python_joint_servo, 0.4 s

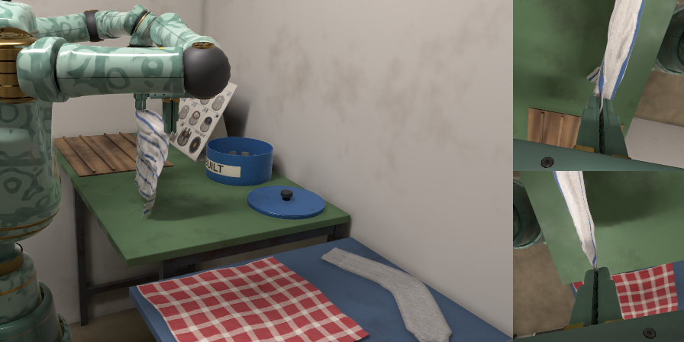R joints 99 30 -83 117 136 -119 36, 388 -90 243, 0 0 -100, 100 4 0, 2. L joints 102 37 -85 121 138 -117 36, 383 128 251, 0 1 -100, -100 -4 0, 2. Torso joints 341. Base. Camera 3 -1179 537, 47 82 -32, 88 -48 7
right.servo_j([1.729, 0.529, -1.447, 2.043, 2.377, -2.078, 0.620])
right.gripper.move(0.002)
left.servo_j([1.789, 0.652, -1.481, 2.116, 2.408, -2.050, 0.630])
left.gripper.move(0.002)
torso.move(0.341)
base.move(0.000, 0.000, 0.000)

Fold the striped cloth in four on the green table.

right.servo_j([1.619, 0.500, -1.443, 1.905, 2.249, -2.077, 0.499])
right.gripper.move(0.000)
left.servo_j([1.654, 0.630, -1.457, 1.989, 2.280, -2.069, 0.525])
left.gripper.move(0.000)
